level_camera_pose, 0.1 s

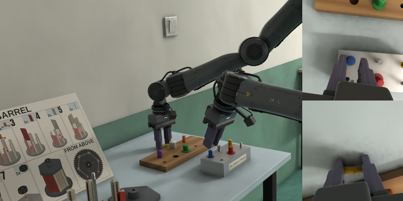R 13 474 1373, 1 100 0, 80 -1 60, 33. L 159 394 1127, -28 91 29, 73 0 69, 23. Base. Camera 490, -2 21 98, 100 7 0
R503619593501600500580499560033 L540599532472591529573500569023 B500500500

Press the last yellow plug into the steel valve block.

R502619595501600500580500560000 L540593532472591529573500569023
